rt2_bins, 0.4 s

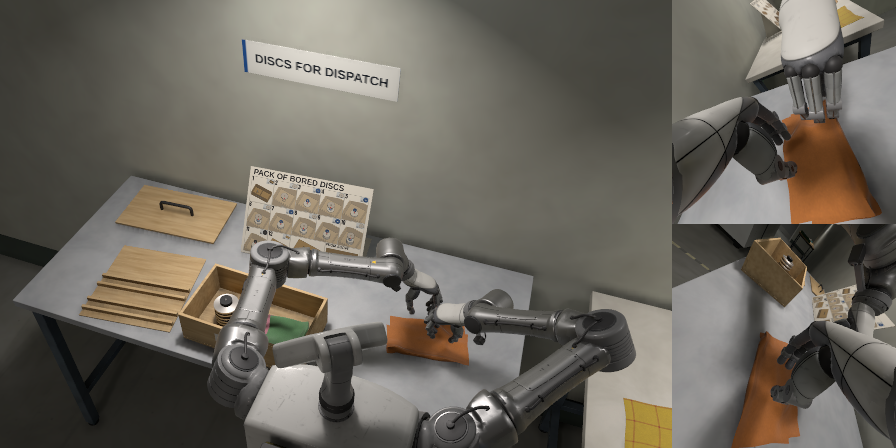R 584 -153 102, 11 2 -99, 14 99 3, 36, tips 14 25 134, 24 76 136, 6 77 135, -12 77 131. L 659 -74 99, -11 -2 -99, -39 92 2, 36, tips 14 -25 134, 25 -76 135, 6 -77 135, -11 -77 131. Base. Camera -551 -181 1539, 70 22 -68, 32 -95 2

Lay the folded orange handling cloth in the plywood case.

0 125 145 108 124 127 175 168 128 128 128 128 128 128 128 128 128 128 128 128 127 110 106 124 129 96 168 128 128 128 128 128 128 128 128 128 128 128 128 128 128 128
